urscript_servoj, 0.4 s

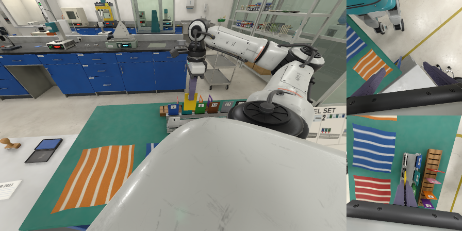R joints 79 109 -65 111 -81 102 -28, 263 -541 233, 0 0 -100, 52 -85 0, 3. L joints 128 40 -101 103 -59 97 -118, 406 173 338, 0 0 -100, 0 100 0, 128. Torso joints 394. Base. Head -62 42. Camera 109 -74 550, 35 -66 -67, -88 -47 0
servoj([1.3792, 1.9029, -1.1284, 1.9338, -1.4129, 1.7890, -0.4838]) # right
rq_move(249) # right
servoj([2.2273, 0.6997, -1.7616, 1.7912, -1.0336, 1.6981, -2.0616]) # left
rq_move(0) # left
set_torso([0.394])
set_base([0.000, 0.000, 0.0000])
set_head([-1.0824, 0.7313])

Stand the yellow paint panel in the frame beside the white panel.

servoj([1.3245, 1.9417, -1.3472, 1.9885, -1.4887, 1.5266, -0.5090]) # right
rq_move(255) # right
servoj([2.2283, 0.7000, -1.7611, 1.7912, -1.0330, 1.6989, -2.0616]) # left
set_base([0.000, 0.000, -0.0001])
set_head([-1.0814, 0.7313])
